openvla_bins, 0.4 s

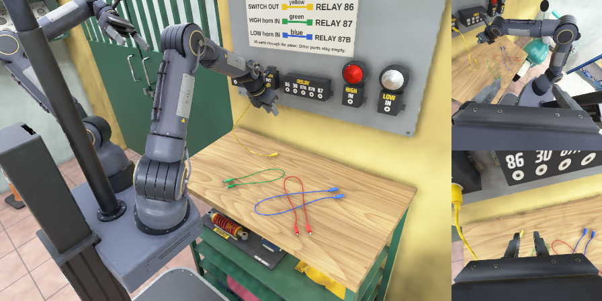R 180 -153 1181, 50 51 70, 62 36 -70, 28. L -302 -351 1005, 68 71 -18, -40 15 -90, 110. Base. Camera 783, -13 -83 -54

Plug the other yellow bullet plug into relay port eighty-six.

130 182 177 131 145 138 65 128 128 128 128 128 128 255 128 128 128
